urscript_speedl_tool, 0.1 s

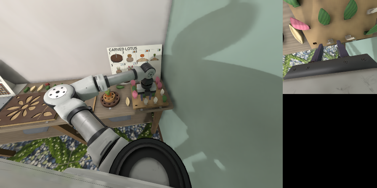R 30 508 397, 0 100 -1, 99 0 15, 44. Base. Camera 1389, 0 76 65, 100 0 0

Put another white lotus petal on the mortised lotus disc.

speedl(in_tool([-0.002, 0.002, 0.014, 0.00, 0.00, 0.00]), a=5)
rq_move(152)
set_base([0.000, 0.000, 0.00])
